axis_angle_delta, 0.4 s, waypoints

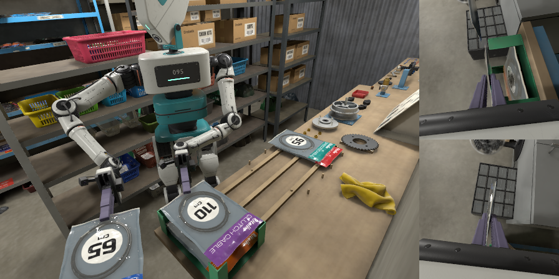R 703 -309 125, 100 7 1, 1 0 -100, 10. L 642 -73 99, 100 -7 -1, -1 -1 -100, 10. Base. Camera 1199 -107 610, -85 19 -50, 25 97 -7

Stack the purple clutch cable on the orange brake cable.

right position: 0.0 0.0 0.0; rotation: -0.13 -0.20 0.97 0.6; gripper: 0.0
left position: 0.0 0.0 -3.6; rotation: -0.36 0.93 0.01 1.4; gripper: 0.0
base: 0.0 0.0 0.0
